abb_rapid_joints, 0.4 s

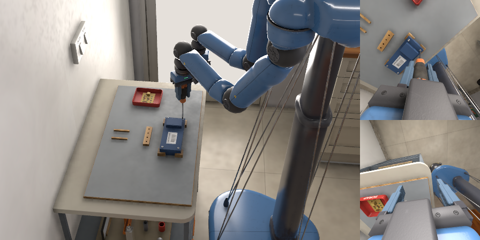R joints 46 -4 100 0 -96 49, 311 -453 102, 0 0 -100, -100 8 0, 86. L joints -53 24 79 0 -103 -9, 380 -180 190, 0 0 -100, -88 -47 0, 33. Torso joints 829. Base. Camera 376 1392 1468, 1 -74 -67, -100 -1 0
T_ROB_R: MoveAbsJ [45.7,-3.9,99.9,0.0,-96.1,49.0], vmax, fine, tool0;
T_ROB_R: g_MoveTo 86.3;
T_ROB_L: MoveAbsJ [-52.8,23.9,79.4,0.0,-103.4,-9.3], vmax, fine, tool0;
T_ROB_L: g_MoveTo 32.5;
Set_torso [828.9];
Set_base [0.0,0.0,0.0];

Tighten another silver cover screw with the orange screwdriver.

T_ROB_R: MoveAbsJ [45.7,-3.8,99.8,0.0,-96.1,49.1], vmax, fine, tool0;
T_ROB_L: MoveAbsJ [-52.6,24.0,78.7,0.0,-102.8,-63.5], vmax, fine, tool0;
T_ROB_L: g_MoveTo 0.0;
Set_base [0.2,-0.1,0.0];
